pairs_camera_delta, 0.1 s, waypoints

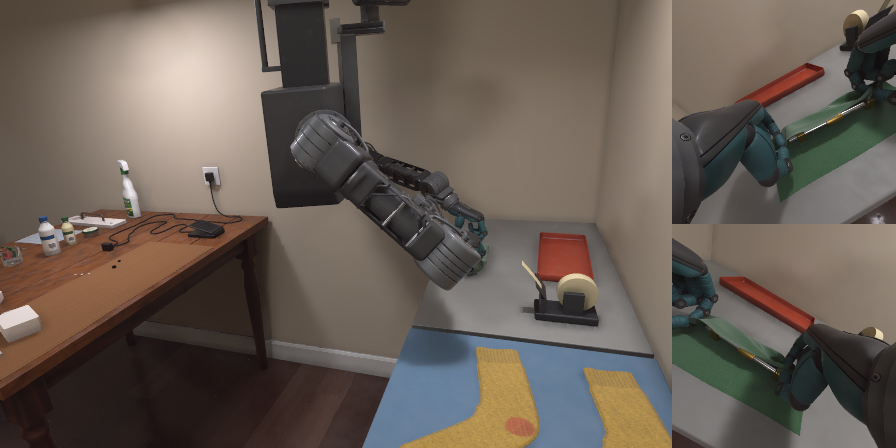R 373 115 1284, 27 87 41, 93 -12 -35, 0, tips 18 38 105, 19 56 107, 7 44 68, -10 41 61. L 427 63 1427, 14 98 10, -88 7 47, 0, tips 18 -38 106, 19 -54 107, 7 -44 68, -10 -41 61. Base. Camera 561, -8 -94 -32

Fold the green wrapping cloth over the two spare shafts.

R: position x=-4 y=+1 z=+2 rotation rx=+0.4 ry=-0.7 rz=+1.9 grip=+10 thumb thumb_x=-1 thumb_y=-9 thumb_z=+2 index index_x=-2 index_y=+9 index_z=+1 middle middle_x=+0 middle_y=+0 middle_z=+6 ring ring_x=+0 ring_y=+0 ring_z=+5 | L: position x=-4 y=+0 z=+2 rotation rx=+1.1 ry=-0.7 rz=+1.8 grip=+9 thumb thumb_x=+0 thumb_y=+8 thumb_z=+1 index index_x=-1 index_y=-10 index_z=+1 middle middle_x=+0 middle_y=+0 middle_z=+3 ring ring_x=+0 ring_y=+0 ring_z=+5 | base forward=+0 left=+0 turn_left=+0.0
